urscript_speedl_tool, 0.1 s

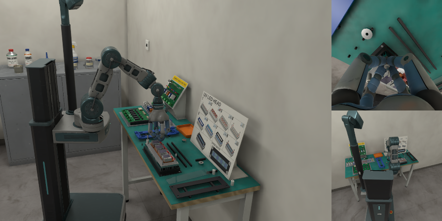R -13 726 1493, 6 98 -18, 35 -19 -92, 10, tips 0 -14 157, 13 0 157, 0 15 157, -15 0 157. Base. Camera 792, 1 36 93, 100 -3 0

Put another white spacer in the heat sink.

speedl(in_tool([0.000, 0.000, 0.000, 0.00, 0.00, 0.00]), a=5)
rq_move(255)
set_thumb([0.000, -0.017, 0.009])
set_index([0.000, 0.000, 0.000])
set_middle([0.000, 0.019, 0.011])
set_ring([-0.015, 0.000, 0.011])
set_base([0.000, 0.000, 0.00])
